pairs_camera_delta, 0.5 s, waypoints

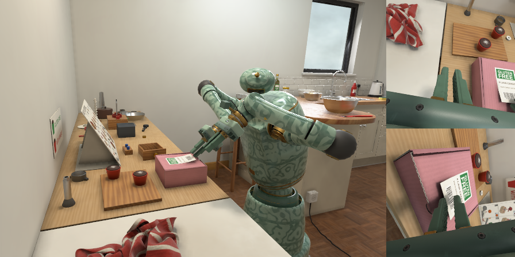R 7 105 1068, -73 66 -20, -56 -73 -39, 13. L 51 64 846, -73 68 -4, -27 -23 94, 10. Base. Camera 448, 3 -97 -23

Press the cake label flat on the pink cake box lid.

R: position x=-20 y=+3 z=-14 rotation rx=+0.1 ry=+0.1 rz=-0.1 | L: position x=+0 y=+0 z=+0 | base forward=+0 left=+0 turn_left=+0.0
